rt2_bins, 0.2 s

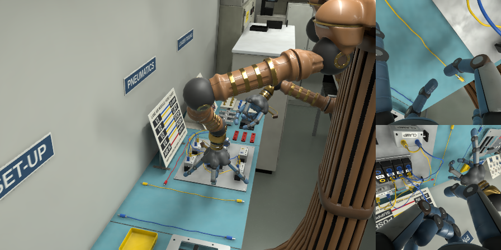R 387 -177 291, 49 57 -66, 43 50 75, 0, tips 0 29 136, 30 0 179, 0 -24 90, -30 0 179. L 462 89 107, -2 1 -100, 5 -100 -1, 25, tips 0 29 164, 142 0 161, 0 -15 163, -146 0 157. Base. Camera 252 1447 1071, 22 -87 -44, -97 -26 2

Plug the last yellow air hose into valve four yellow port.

0 126 160 127 126 129 122 255 128 128 128 128 128 128 128 128 128 128 128 128 127 128 103 128 128 128 233 128 125 128 128 128 128 128 128 128 128 128 128 128 128 128
